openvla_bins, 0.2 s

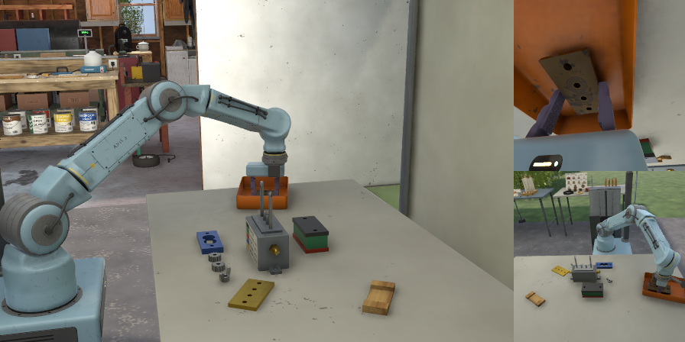R 49 63 1614, 1 97 26, 100 1 -7, 52. Camera 1292, -2 -97 -25

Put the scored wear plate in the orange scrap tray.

128 132 129 128 128 128 152
